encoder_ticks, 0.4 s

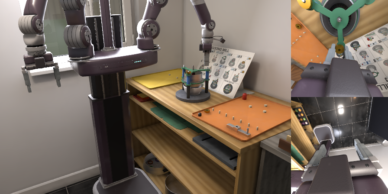R joints 43 -2 33 113 0 36 -43, 273 -390 300, 0 0 -100, 0 -100 0, 94. L joints 80 21 33 98 0 29 149, 126 546 217, 0 0 -100, -75 66 0, 28. Torso joints 873. Base. Camera 1229 -448 572, -83 42 -36, 47 88 -5
2542,2030,2421,3336,2048,2454,1554,94,2953,2284,2418,3166,2047,2373,3743,28,873,0,0,2048

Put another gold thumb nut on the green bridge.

2541,2030,2421,3336,2048,2454,1555,94,2961,2312,2422,3142,2059,2355,3725,0,873,0,0,2048
